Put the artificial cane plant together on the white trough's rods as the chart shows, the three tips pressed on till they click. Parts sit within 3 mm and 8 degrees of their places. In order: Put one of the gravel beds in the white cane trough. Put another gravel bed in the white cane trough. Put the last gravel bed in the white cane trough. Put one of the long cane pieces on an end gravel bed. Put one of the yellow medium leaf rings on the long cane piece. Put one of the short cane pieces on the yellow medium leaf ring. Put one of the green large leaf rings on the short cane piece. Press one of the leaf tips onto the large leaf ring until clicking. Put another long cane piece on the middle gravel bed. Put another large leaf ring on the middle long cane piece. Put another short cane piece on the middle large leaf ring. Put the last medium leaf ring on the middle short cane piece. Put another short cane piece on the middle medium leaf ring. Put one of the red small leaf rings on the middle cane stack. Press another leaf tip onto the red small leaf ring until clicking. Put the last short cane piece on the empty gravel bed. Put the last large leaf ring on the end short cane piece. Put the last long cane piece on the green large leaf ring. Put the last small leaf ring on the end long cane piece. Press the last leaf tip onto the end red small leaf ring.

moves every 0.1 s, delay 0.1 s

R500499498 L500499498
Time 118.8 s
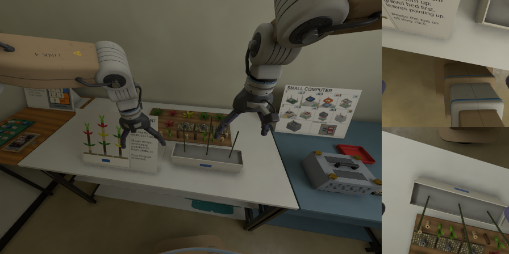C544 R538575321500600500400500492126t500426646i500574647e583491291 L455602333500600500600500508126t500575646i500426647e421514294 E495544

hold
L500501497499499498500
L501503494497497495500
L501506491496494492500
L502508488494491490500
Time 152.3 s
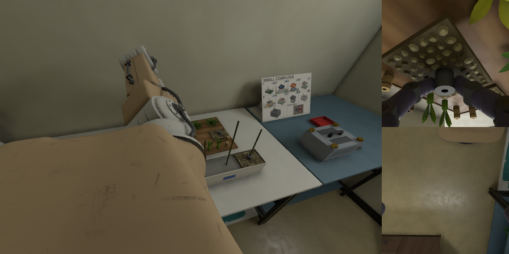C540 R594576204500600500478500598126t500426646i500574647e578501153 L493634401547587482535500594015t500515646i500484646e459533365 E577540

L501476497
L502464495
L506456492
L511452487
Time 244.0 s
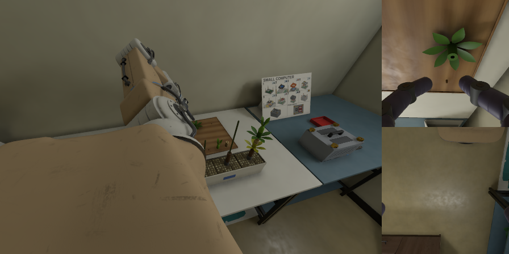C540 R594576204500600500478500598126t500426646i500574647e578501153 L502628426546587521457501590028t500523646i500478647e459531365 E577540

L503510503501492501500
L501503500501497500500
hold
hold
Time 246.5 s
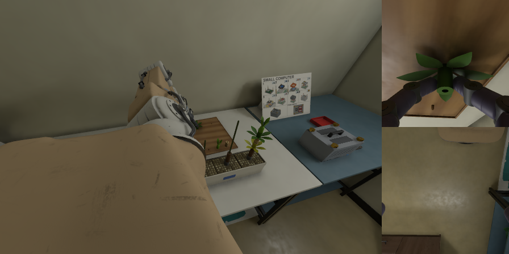C540 R594576204500600500478500598126t500426646i500574647e577501153 L508645429544587524451500587014t500515646i500484647e470544369 E577540

Lt500490495i500516493
Lt500485493i500521490
Lt500486494i500519491
L500497499
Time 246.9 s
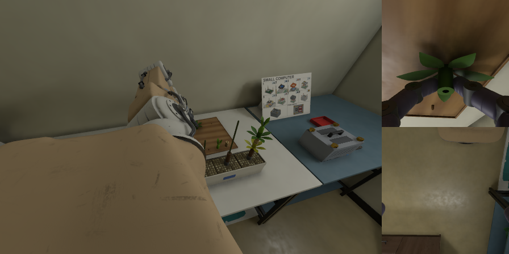C540 R594576204500600500478500598126t500426646i500574647e577501153 L508645429544587524451500587011t500514645i500487645e470544369 E577540

L500495499i500519492
L499491499
L499486498
L499482498
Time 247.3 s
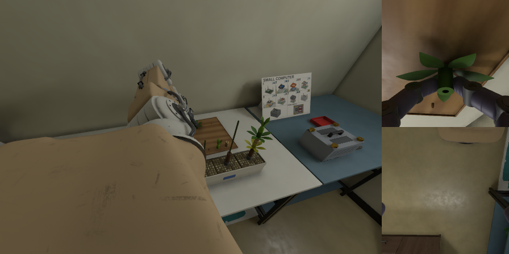C541 R594576204500600500478500598126t500426646i500574647e577501153 L508643429544587524451500587011t500514645i500487645e468542369 E577540

L499479499
L500479499
L500483499
L500488499
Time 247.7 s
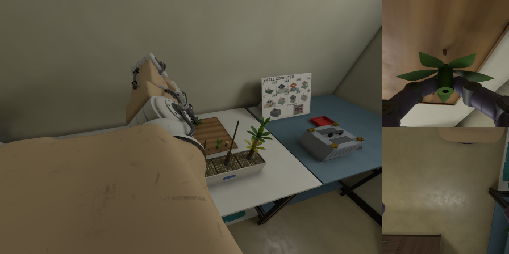C540 R594576204500600500478500598126t500426646i500574647e577501153 L508635429544587525451500587011t500514645i500487645e465537368 E577540

L499493499
hold
hold
hold
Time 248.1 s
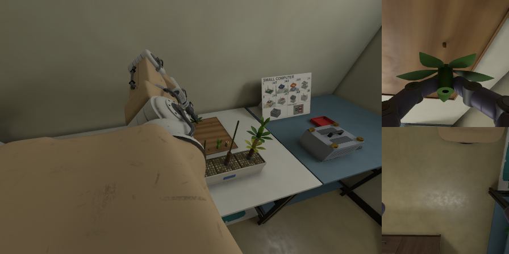C540 R594576204500600500478500598126t500426646i500574647e577501153 L508634429543587524451500587011t500514645i500487645e464536368 E577540

L500487498
L500474497500501500500
L502461492500505500500
L505455486500510500500
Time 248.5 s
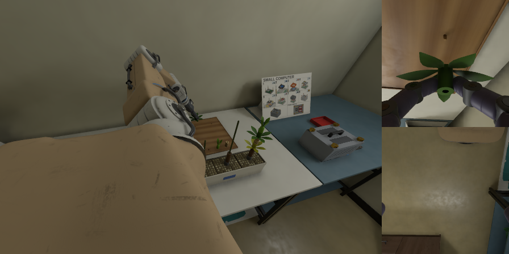C541 R594576204500600500478500598126t500426646i500574647e578501153 L509623427544587523455500589011t500514645i500487645e461531366 E577540

L509454476500517500500
L513455468500524500500
L516457464499527500500
L517456463499528500500
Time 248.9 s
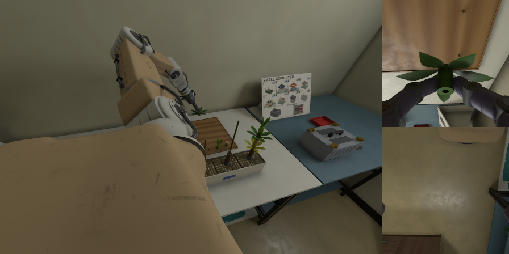C540 R594576204500600500478500598126t500426646i500574647e578501153 L514607416549587510481499598011t500514645i500487645e457519361 E577540

L516458463499528500500
L516458462499528499500
L515458461499528499500
L514458459499529500500
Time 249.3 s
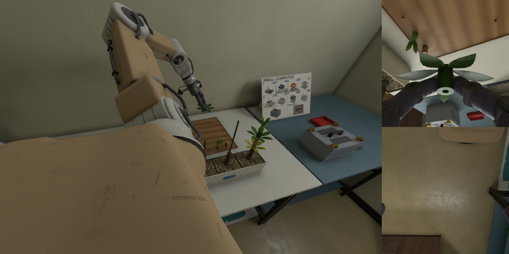C540 R594576204500600500478500598126t500426646i500574647e577501153 L520590401549587491519499598011t500514645i500487645e458507357 E577540

L512461457499528500500
L510464455499528499500
L507465453499528499500
L506466453499528500500
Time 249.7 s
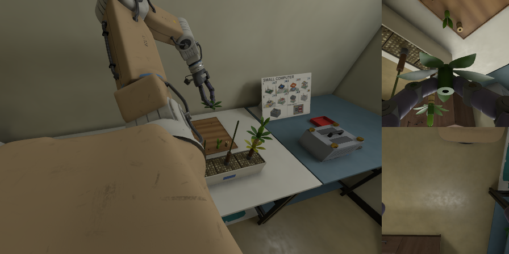C540 R594576204500600500478500598126t500426646i500574647e577501153 L524575382541587473556499583011t500514645i500487645e462495351 E577540

L506466453499527500500
L509467451499526500500e508483487
L515472450499519499500e500495494
L522479452498511499500e495506504
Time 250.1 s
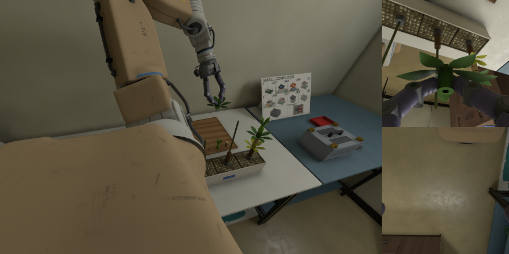C540 R594576204500600500478500598126t500426646i500574647e577501154 L528563363530587461580499560011t500514645i500487645e464488345 E577540

L525487455e496512511
L526494459499502500500e500512513
L521500467
L515503476
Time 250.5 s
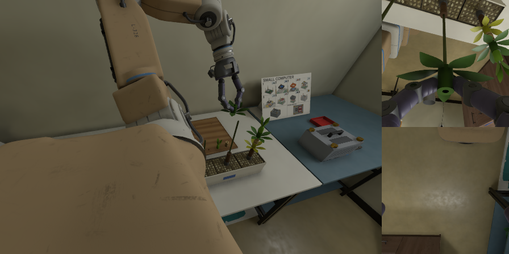C540 R594576204500600500478500598126t500426646i500574647e577501154 L539561345527587459583500556011t500514645i500487645e463492348 E577540

L508502486
hold
hold
hold
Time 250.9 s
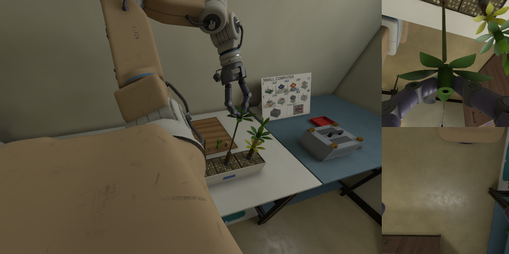C540 R594576204500600500478500598126t500426646i500574647e577501154 L540562343528587459583500556011t500514645i500487645e464493350 E577540

L499499499
L499501499
L499503499
L499504499
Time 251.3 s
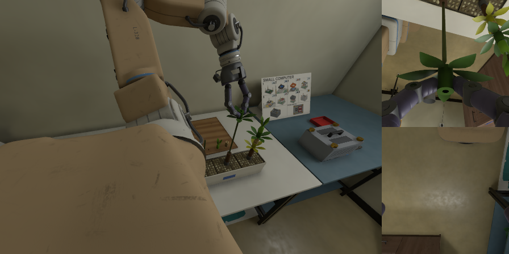C540 R594576204500600500478500598126t500426646i500574647e577501154 L540563344528587459583500556011t500514645i500487645e464494350 E577540

L499506498
L499508498
L499511499
L498514499
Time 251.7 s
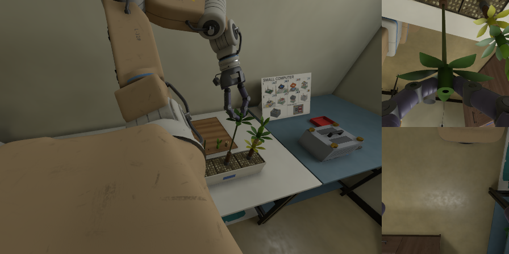C540 R594576204500600500478500598126t500426646i500574647e577501154 L540567344528587459583500556011t500514645i500487645e464495352 E577540

L499521499
L499528499
L499534499
L499539498
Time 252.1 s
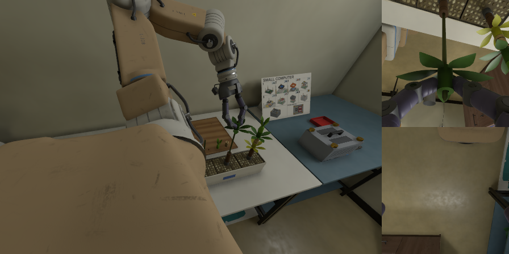C540 R594576204500600500478500598126t500426646i500574647e577501154 L540578344528587458583500556011t500514645i500486646e466500356 E577540

L499542498
L499543499
L499540499
L499535499
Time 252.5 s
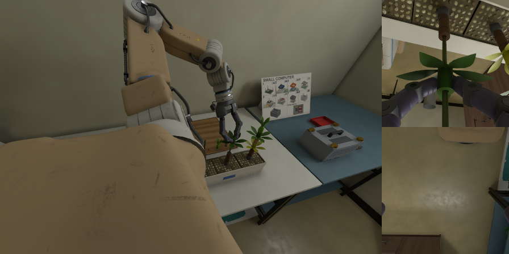C540 R594576204500600500478500598126t500426646i500574647e577501154 L540598343528586458583501556011t500514645i500486646e469509362 E577540

L498527499
L499522499
L499515499
L499508498
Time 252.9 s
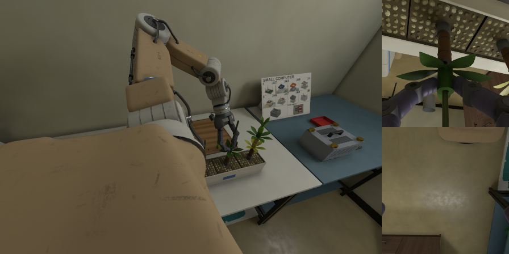C540 R594576204500600500478500598126t500426646i500574647e577501153 L540607343528587458583500556011t500514645i500486646e472515365 E577540

hold
hold
L499499499
hold
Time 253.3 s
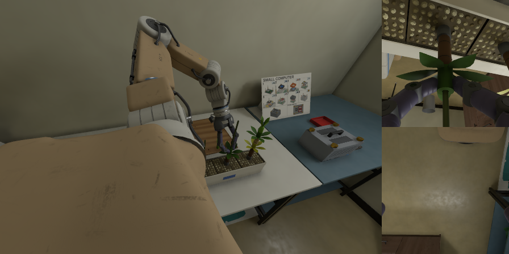C540 R594576204500600500478500598126t500426646i500574647e577501154 L540607343528587459583500556011t500514645i500487646e472516366 E577540

Lt500490496i500515493
Lt500497499i500505498
Lt500501500i500499500
Lt500503500i500497500
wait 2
L498497500t500505500i500496500
L495492505t500507501i500495501
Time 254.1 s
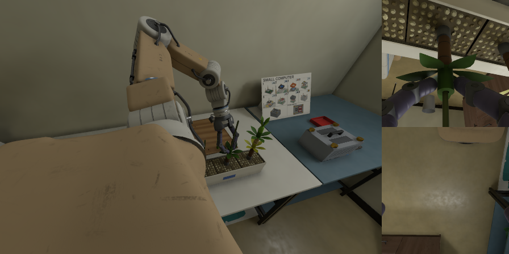C540 R594576204500600500478500598126t500426646i500574647e577501154 L540607343528587459583500556018t500518645i500483646e472516366 E577540

L490485511t500507501i500495501
L484479520500499500500t500503501
L478478527
L470487531500498500500t500499500
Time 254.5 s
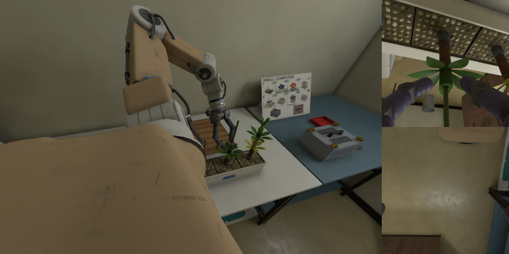C540 R594576204500600500478500598126t500426646i500574647e577501154 L533600353529587459582500557029t500524646i500478646e467509362 E577540

L464501532500496500500
L459515528500496500500
L457523524500496500500
L457527521501496501500
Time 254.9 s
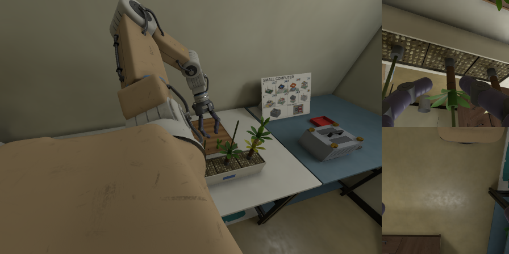C540 R594576204500600500478500598126t500426646i500574647e577501154 L517607365532586460578500562028t500523646i500478646e462508359 E577540

L458527520501496501500
L457528521501496501500
L458528520500496500500
L464530516501495500500
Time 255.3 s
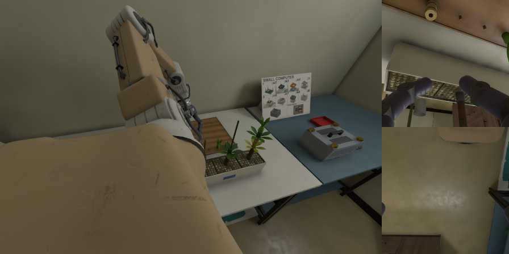C540 R594576204500600500478500598126t500426646i500574647e577501153 L502617373533586462575500566028t500523646i500478646e460513361 E577540

L472531511501496500500
L485528504501497501500
L496523499501497501500
L501513497
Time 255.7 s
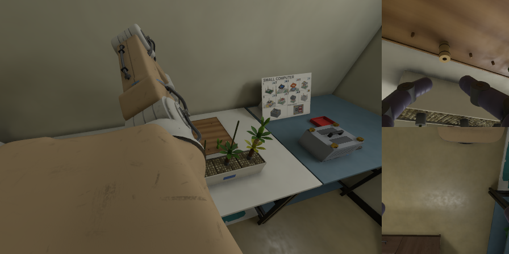C540 R594576204500600500478500598126t500426646i500574647e578501153 L495630376535587464572500570028t500523646i500478646e460521363 E577540

L500504497
hold
L499498499
L500499499
L502505497
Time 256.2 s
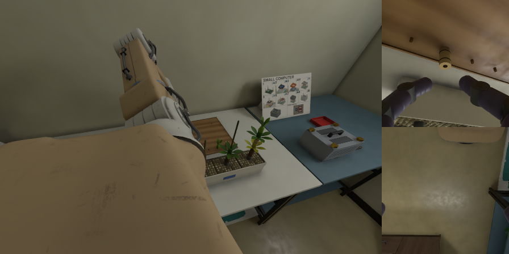C540 R594576204500600500478500598126t500426646i500574647e578501153 L495631376535587465571500570028t500523646i500478646e460522364 E577540

L504513494
L506520492
L507523491i500501500
L506522492t500496499i500506498
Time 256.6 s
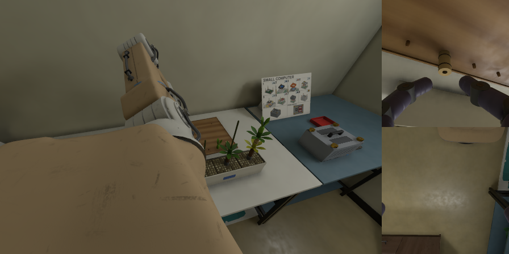C540 R594576204500600500478500598126t500426646i500574647e578501153 L497638374535587464572500570028t500523646i500478646e462528366 E577540

L504518493t500499500i500501500
L502511496t500495499i500507498
L500505497t500501501i500498501
Lt500500501
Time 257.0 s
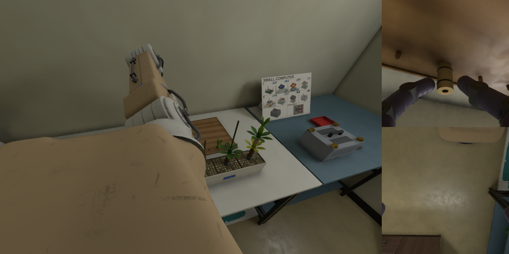C540 R594576204500600500478500598126t500426646i500574647e578501153 L499645372535587464571500570020t500520645i500483645e464532367 E577540

hold
L499499499
Lt500494499i500504500
hold
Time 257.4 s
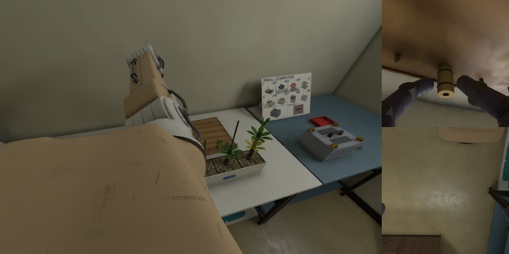C540 R594576204500600500478500598126t500426646i500574647e578501153 L499645371535587465571500570022t500519646i500480646e464532367 E577540

Lt500494500i500505500
Lt500496500i500505500
Lt500501500i500505500
Lt500495498i500507497
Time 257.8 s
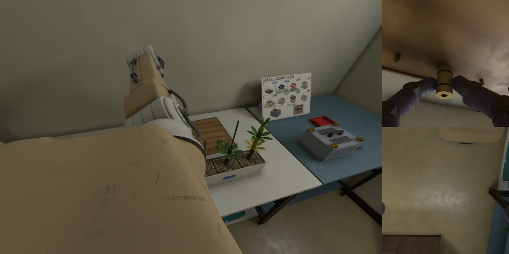C540 R594576204500600500478500598126t500426646i500574647e578501153 L499645371535587465571500570014t500516646i500485647e464532367 E577540

Lt500489495i500515493
Lt500483493i500520490
L500497499t500485493
L500495499t500485493i500520491
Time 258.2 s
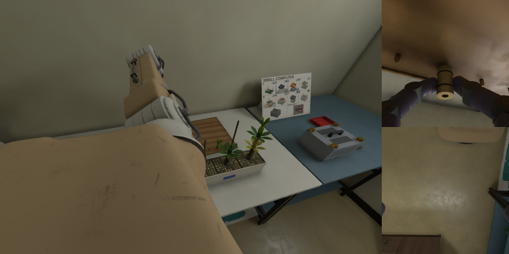C540 R594576204500600500478500598126t500426646i500574647e578501153 L499645371535587465571500570011t500514646i500486646e464532367 E577540

L499491499
L499487499
L499482499
L499479499
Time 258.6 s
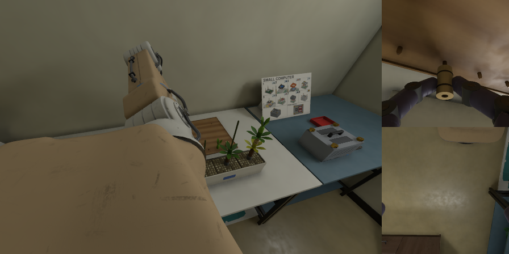C540 R594576204500600500478500598126t500426646i500574647e578501153 L499639372535587465571500570011t500513645i500486646e462529366 E577540

L500479499
L500483499
L500489499
L499494499
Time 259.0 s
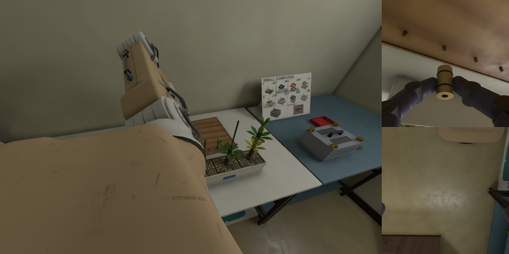C540 R594576204500600500478500598126t500426646i500574647e578501154 L499634372535587465571500570011t500513645i500486646e460524365 E577540

hold
hold
hold
L500488498500501499500
L502476498500503499500
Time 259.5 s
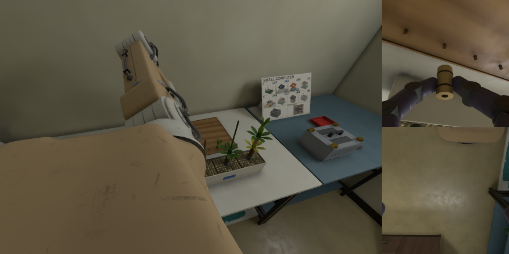C540 R594576204500600500478500598126t500426646i500574647e578501153 L499632371535587464572500570011t500513645i500486646e460522364 E577540

L505464497500504500500
L509457494500505501500
L516452491500506500500
L522451489499507500500
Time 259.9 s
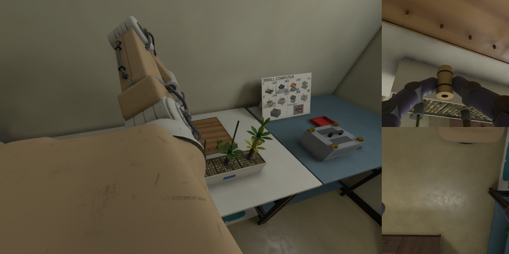C540 R594576204500600500478500598126t500426646i500574647e578501153 L502619370532587463575500566011t500513645i500486646e459511359 E577540

L526452487499507500500
L527454486499506500500
L528454486499506499500
L528454486499506499500
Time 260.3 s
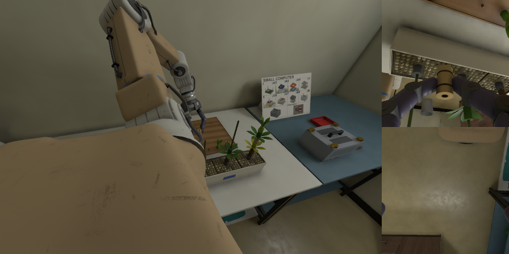C540 R594576204500600500478500598126t500426646i500574647e577501154 L514597365528587460582500558011t500513645i500486646e461501355 E577540

L528453485499506500500
L528453485499506500500
L528453485499507499500
L528454486499507499500
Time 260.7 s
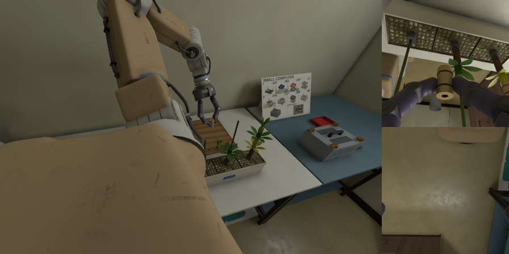C540 R594576204500600500478500598126t500426646i500574647e577501154 L524581360525587457586500551011t500513645i500486646e465493350 E577540

L528454485500506499500
L526457483500506499500
L522468477499505499500e509497499
L517483471499503500500e503505505
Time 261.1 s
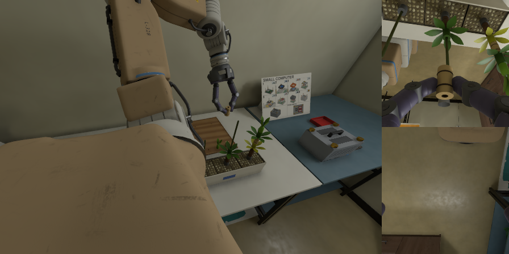C540 R594576204500600500478500598126t500426646i500574647e577501154 L537562352521587455591500542011t500513645i500486646e470488347 E577540

L512495473
L507501480
L503502489
hold
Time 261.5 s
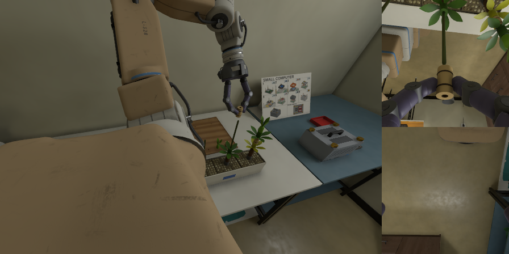C540 R594576204500600500478500598126t500426646i500574647e577501154 L540561344520587455591500542011t500513645i500486646e470490349 E577540

hold
hold
L499500499
L499501498
